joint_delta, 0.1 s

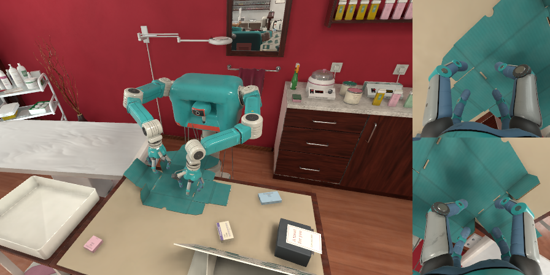R joints 100 27 -89 64 -74 82 -39, 544 -67 137, -1 -1 -100, 7 -100 1, 66, tips 0 -40 123, 39 0 123, 0 40 123, -39 0 123. L joints 86 32 -75 62 -87 77 -34, 589 105 89, 7 -16 -98, 16 -97 17, 66, tips 0 39 123, 40 0 123, 0 -40 123, -40 0 123. Torso joints 397. Base. Camera 1202 424 817, -78 -29 -56, -32 95 -4

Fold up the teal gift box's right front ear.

R462451483470474459510501t500500500i500500500m500500500r500500500 L488523516484510483475501t500500500i500500500m500500500r499500500
